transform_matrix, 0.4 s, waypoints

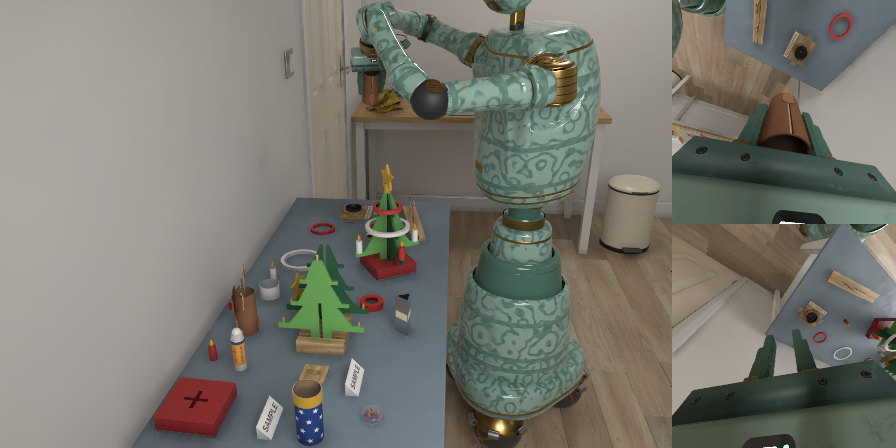R 400 -301 1123, 15 8 -99, -49 87 -1, 24. L 466 -31 1162, -2 -43 -90, 100 -4 0, 45. Base. Camera 732 1612 1484, -9 -91 -40, -99 11 -4
right matrix: -0.860 -0.487 0.151 0.400 -0.481 0.873 0.079 -0.301 -0.171 -0.005 -0.985 1.123; gripper: 0.024
left matrix: 0.036 0.999 -0.020 0.466 0.903 -0.042 -0.428 -0.031 -0.428 -0.003 -0.904 1.162; gripper: 0.045
base: 0.000 0.000 0.000

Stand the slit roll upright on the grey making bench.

right matrix: -0.860 -0.487 0.150 0.401 -0.481 0.873 0.076 -0.299 -0.169 -0.007 -0.986 1.123
left matrix: 0.036 0.999 -0.022 0.467 0.902 -0.042 -0.430 -0.029 -0.430 -0.004 -0.903 1.161; gripper: 0.042
base: -0.002 -0.005 -0.005
